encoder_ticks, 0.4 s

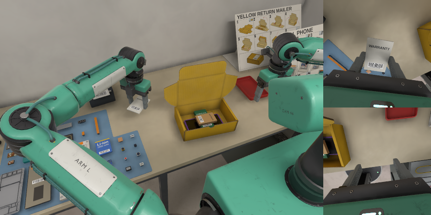R joints 120 66 -100 129 -69 96 -117, 413 -291 138, 0 0 -100, 0 -100 0, 82. L joints 113 38 -106 97 107 -86 7, 604 183 111, 1 0 -100, -76 -66 -1, 59. Torso joints 453. Base. Camera -8 302 687, 67 -24 -70, -37 -93 -3
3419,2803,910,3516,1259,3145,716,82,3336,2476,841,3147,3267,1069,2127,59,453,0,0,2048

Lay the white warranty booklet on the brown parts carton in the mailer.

3419,2803,910,3516,1259,3145,716,82,3362,2514,870,3362,3283,1080,2101,49,453,0,0,2048
